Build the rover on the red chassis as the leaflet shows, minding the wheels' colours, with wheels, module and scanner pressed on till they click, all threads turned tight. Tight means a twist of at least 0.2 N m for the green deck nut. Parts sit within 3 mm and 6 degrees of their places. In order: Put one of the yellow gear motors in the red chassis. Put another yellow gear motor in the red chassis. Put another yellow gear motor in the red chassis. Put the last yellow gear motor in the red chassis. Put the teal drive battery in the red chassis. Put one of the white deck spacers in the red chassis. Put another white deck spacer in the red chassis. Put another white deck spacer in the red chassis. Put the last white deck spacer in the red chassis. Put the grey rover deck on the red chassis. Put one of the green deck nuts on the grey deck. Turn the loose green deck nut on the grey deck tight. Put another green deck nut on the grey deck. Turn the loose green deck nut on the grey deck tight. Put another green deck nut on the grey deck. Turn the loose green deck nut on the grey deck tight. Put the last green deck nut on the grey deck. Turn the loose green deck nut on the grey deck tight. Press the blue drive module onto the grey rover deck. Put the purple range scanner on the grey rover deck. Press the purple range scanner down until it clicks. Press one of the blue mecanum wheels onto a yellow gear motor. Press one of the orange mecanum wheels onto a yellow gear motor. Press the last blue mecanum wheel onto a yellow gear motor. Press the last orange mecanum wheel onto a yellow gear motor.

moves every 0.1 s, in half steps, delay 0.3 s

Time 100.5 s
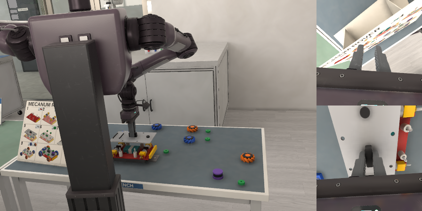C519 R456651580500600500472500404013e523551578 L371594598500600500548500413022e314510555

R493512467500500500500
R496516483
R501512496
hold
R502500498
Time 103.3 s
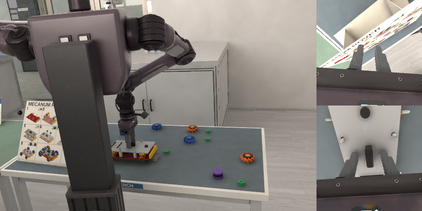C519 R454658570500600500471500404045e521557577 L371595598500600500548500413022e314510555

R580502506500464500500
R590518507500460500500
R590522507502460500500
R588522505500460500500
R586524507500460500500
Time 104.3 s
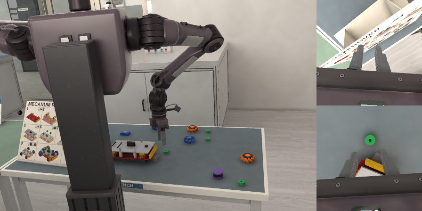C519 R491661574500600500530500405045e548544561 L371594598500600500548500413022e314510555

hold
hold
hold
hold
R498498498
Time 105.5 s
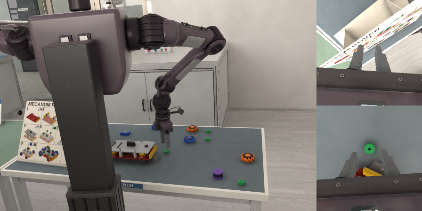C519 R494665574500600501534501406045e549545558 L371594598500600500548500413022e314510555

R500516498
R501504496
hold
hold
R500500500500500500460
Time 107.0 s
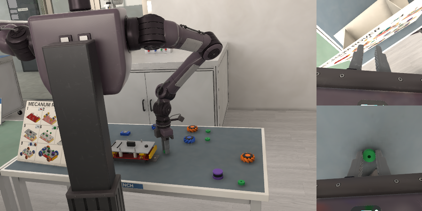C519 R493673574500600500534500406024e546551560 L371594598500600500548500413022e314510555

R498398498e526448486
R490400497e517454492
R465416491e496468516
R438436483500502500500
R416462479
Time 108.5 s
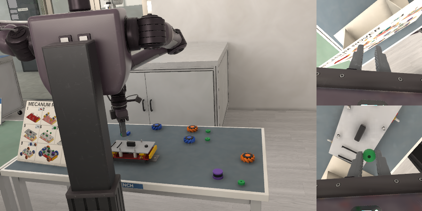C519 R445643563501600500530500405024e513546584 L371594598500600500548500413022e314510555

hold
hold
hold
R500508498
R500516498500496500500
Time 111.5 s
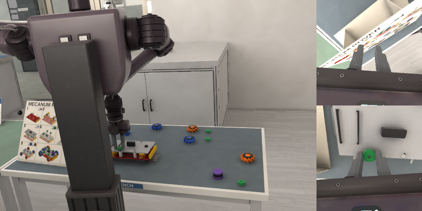C519 R442658562500600500597500477024e499548586 L371594598500600500548500413022e314510556

R502504498500602500500
R502504498500602500500
R502504498500600500500e515530482
R502504498500600500500
R502504498500602500500
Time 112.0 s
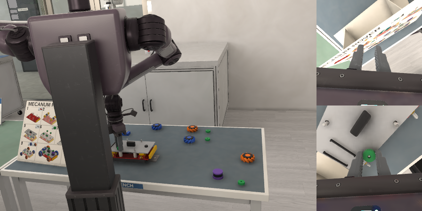C519 R441658562500600500536500407024e506558582 L371595598500600500549500413022e314510555

R502504498500600500500
R502504498500594500500e511524481
R502504498500560500500
hold
hold
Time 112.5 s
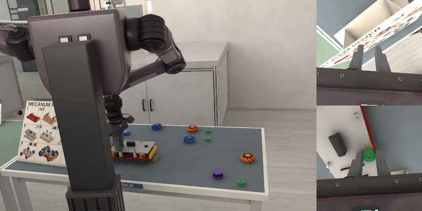C519 R441658562500600501445501416024e510566576 L371594598500600500548500413022e314510555

hold
R502504498500500502510
R502504498500500502509
hold
hold
R503500496500500500500
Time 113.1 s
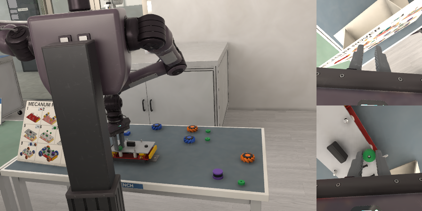C519 R441658562500600500432500427024e511568575 L371595598500600500548500413022e314510556

hold
R501498496500476500500
R500496498500436500500
R500496500500410500500
R502498498500402500500e484466524
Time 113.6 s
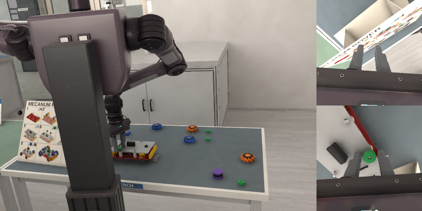C519 R442658562500600500431500427033e511568575 L371595598500600500548500413022e314510555

R502498498500402500500
R502498498500402500500
R503498496500402500500
R502498498500400500500e481466519
R502500498500400500500
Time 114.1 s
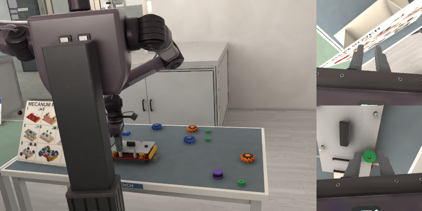C519 R441658562500600500504500400033e508561580 L371595598500600500548500413022e314510555

R500500498500402500500
R500498498500402500500e475464517
R500498498500402500500
R502500498500402500500
R503500496500402502500e472462512
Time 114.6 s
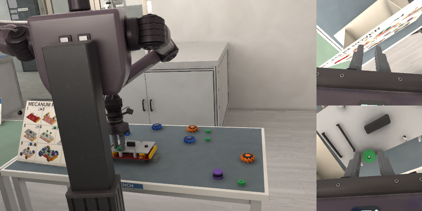C519 R442658562500600500584500446033e503553584 L371594598500600500548500413022e314510555

R502498498500400502500e483474508
R502498500500400500500e491490503
R502498498500402500500e498498500
R502500498500402500500e500500500
R500500498500402500500e494496501
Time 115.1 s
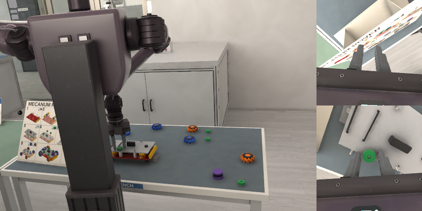C519 R442658562500600500593500538033e496544588 L371595598500600500549500413022e314510556

R500498498500402500500e500496502
R500498498500402500500e504500501
R503500496500402500500e502502500
R502500498500424500500
R502500498500464500500
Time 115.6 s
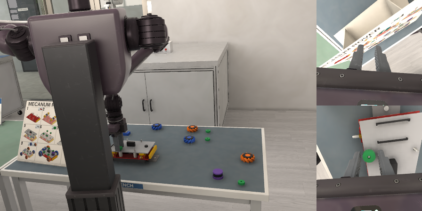C519 R442658562500600500523500597033e495543588 L371594598500600500548500413022e314510556

hold
hold
hold
hold
hold
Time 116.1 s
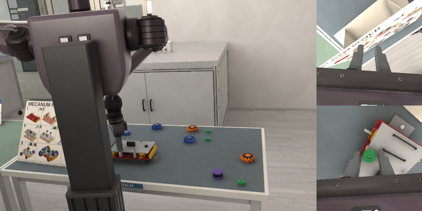C519 R442658562501600500470500595033e493542588 L371594598500600500548500413022e314510555

R505498497
hold
R502500498
hold
hold
R502498498500500500467
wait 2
R501500496
hold
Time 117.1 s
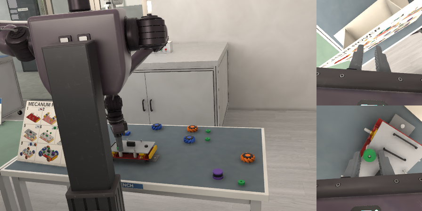C519 R442658562501600500470500596033e494542588 L371595598500600500548500413022e314510555

hold
R501500496500522502500
R501502496500562502500
R501502496500590500500
R500504498500600500500
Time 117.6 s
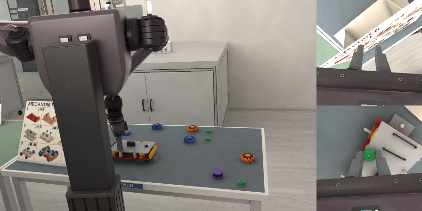C519 R442658562501600500473500596024e494542588 L371595598500600500548500413022e314510555

R500504498500600502500
R500506498500600500500
R502506498500600500500
R502506500502600500500
R502506500500600500500
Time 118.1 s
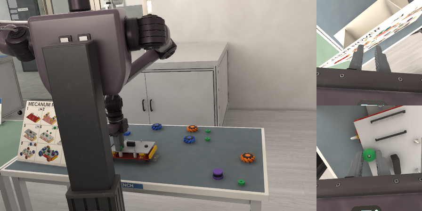C519 R442658562500600500555500583024e502551585 L371594598500600500548500413022e314510555

R502506500500600500500
R504506501502600500500
R504506501500602500500e515528480
R504506501500602500500
R506506501500600500500
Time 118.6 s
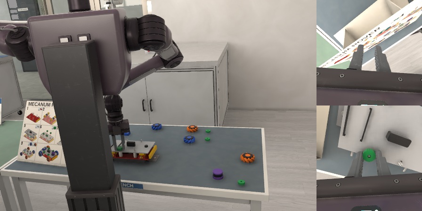C519 R442658561500600500600500504024e508560580 L371594598500600500548500413022e314510555

R506506501500600500500
R506506501500600498500e506518487
R506506499500600498500e501504496
R506506499500600498500e497496504
R508506499500600498500e500500500
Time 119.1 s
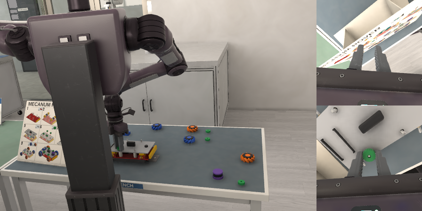C519 R441658562499600500560500420024e512568574 L371595598500600500549500413022e314510556

R508506499500600500500e500500500
R509506497498600500500e502502498
R509506497498600500500e500502498
R507506497498578498500e498500502
R507506495498536498500
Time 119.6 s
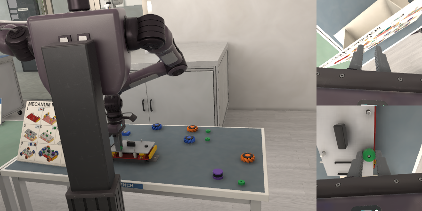C519 R441658562499600501470500405024e512568574 L371595598500600500548500413022e314510556

R507506495500510500500
hold
hold
R507506495498500498510
R507506495498500498509
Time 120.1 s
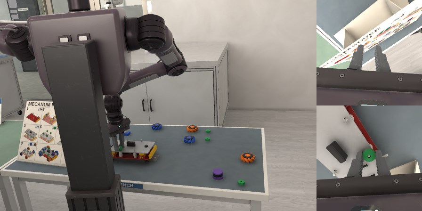C519 R441658562500600501431500427024e512568574 L371595598500600500548500413022e314510556

hold
hold
hold
hold
R502498498500476500500
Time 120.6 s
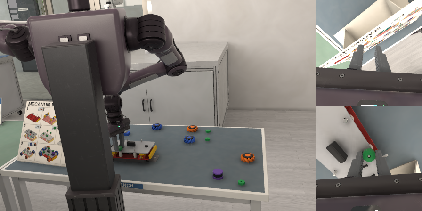C519 R441658562500600500431500427025e512569574 L371595598500600500548500413022e314510556

R502496498500436500500
R500496500500410500500e488468525
R500496500500402502500
R502496498500402502500
R503496496500402500500
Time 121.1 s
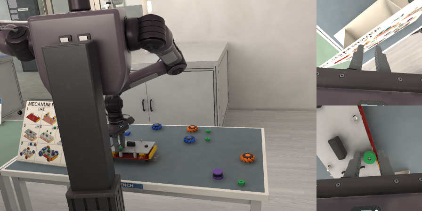C519 R442659562501600500458500409033e511567575 L371594598500600500548500413022e314510555

R502498498502402500500e479466521
R500498498502402500500
R500498498500400500500
R502500498500400500500
R502500498500402500500e475464517
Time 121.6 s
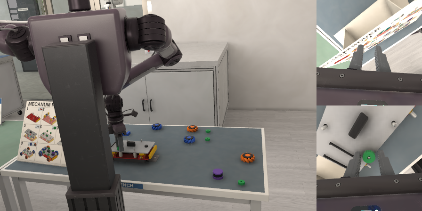C519 R442658562500600500549500413033e507558581 L371594598500600500548500413022e314510555

R502498498500402500500
R500498498500402500500
R501500496500402500500e470464514
R502498498500400500500e476472509
R502498498500400500500e493484505
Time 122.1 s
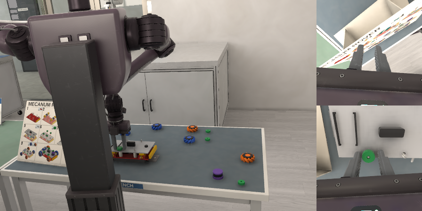C519 R442658562500600500600500490033e500549586 L371594598500600500548500413022e314510556

R502500498500402502500e504500499
R502500498500402500500e504500501
R502498498500402500500e496500499
R500498498500402500500e500500500
R500500498500402500500e496496501
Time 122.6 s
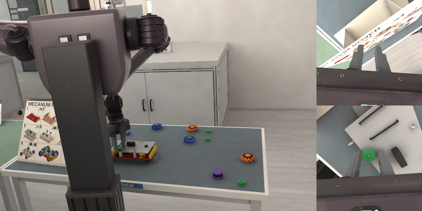C519 R442658562500600500565500576033e496544588 L371594598500600500548500413022e314510556

R502500498500400500500e498500500
R502498498500424500500
R503498496500464500500
hold
R500500498
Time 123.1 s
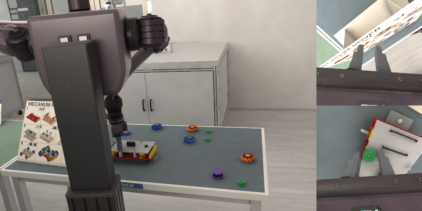C519 R442658562500600500478500598033e495543588 L371595598500600500548500413022e314510555

hold
R502500498500502500467
hold
hold
hold
hold
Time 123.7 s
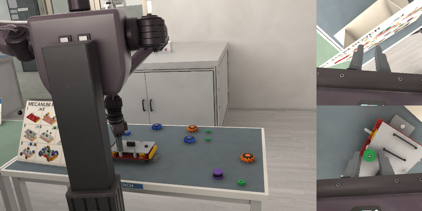C519 R442658562501600500470500595033e494543588 L371594598500600500548500413022e314510555

hold
R501500496500522502500
R501500496500562502500
R501502496500590500500
R500502498500598500500
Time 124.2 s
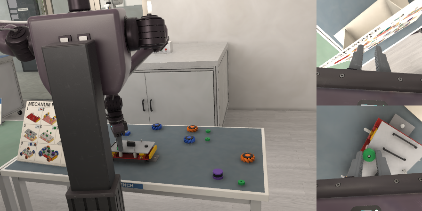C519 R442658562501600500470500596024e494543588 L371595598500600500548500413022e314510555

R500504498500600500500
R500504498500600500500
R502506500500600500500
R502506500500600502500
R502506500500600502500
